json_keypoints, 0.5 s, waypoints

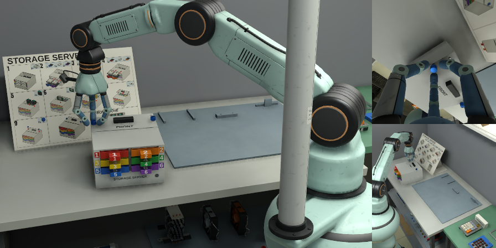R 626 237 144, 0 1 -100, -4 -100 -1, 25, tips 0 -20 147, 18 10 147, -18 10 146. Base. Camera -541 931 763, 67 -61 -43, -67 -75 2
{"arm": {"points": [626.1, 236.3, 264.2, 626.9, 259.8, 144.4, 624.9, 215.2, 144.0], "thumb": [0.0, -19.9, 146.8], "index": [17.6, 10.1, 146.8], "middle": [-18.0, 10.4, 146.3]}, "base": [0.0, 0.0, 0.000]}

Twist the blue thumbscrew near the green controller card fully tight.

{"arm": {"points": [625.8, 236.2, 263.2, 617.2, 257.3, 143.4, 633.1, 216.7, 143.0], "thumb": [0.0, -20.7, 147.0], "index": [18.1, 10.0, 146.8], "middle": [-17.0, 9.6, 146.3]}}
